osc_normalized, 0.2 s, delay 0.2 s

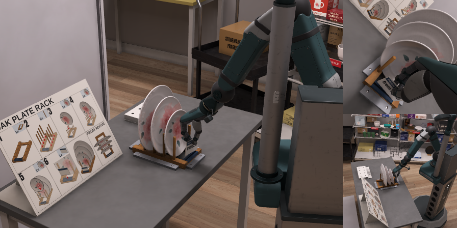R 269 404 81, 2 -4 -100, 44 90 -3, 0, tips 15 38 124, 23 53 125, 7 52 126. Base. Camera -1222 312 939, 89 10 -45, 11 -99 0

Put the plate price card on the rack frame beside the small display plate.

[-0.012, 0.004, -0.011, -0.022, -0.046, 0.074, 1.00, 0.000, 0.000, 0.000, 0.000, 0.000, 0.000, 0.000, 0.000, 0.000, 0.000, 0.000, 0.000]
